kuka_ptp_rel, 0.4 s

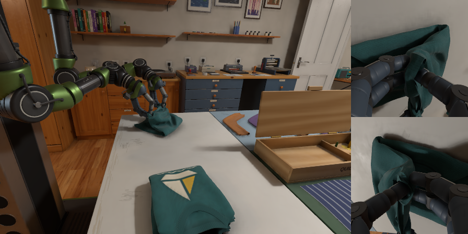R joints -61 2 101 -65 -87 -100, 422 74 84, 43 -10 -90, -82 37 -43, 0, tips 0 -9 143, 12 8 145, -12 8 145. L joints 14 -10 114 58 -70 120, 487 174 85, 25 -36 -90, 66 -61 43, 0, tips 0 8 143, 12 -7 145, -12 -8 144. Torso joints 648. Base. Camera 445 -666 362, 13 92 -37, 99 -13 3

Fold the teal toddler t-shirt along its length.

R: PTP_REL {A1 -1.26, A2 -0.03, A3 -1.59, A4 -1.01, A5 -0.71, A6 2.23}
L: PTP_REL {A1 1.32, A2 -0.92, A3 -1.10, A4 1.96, A5 0.20, A6 -2.67}
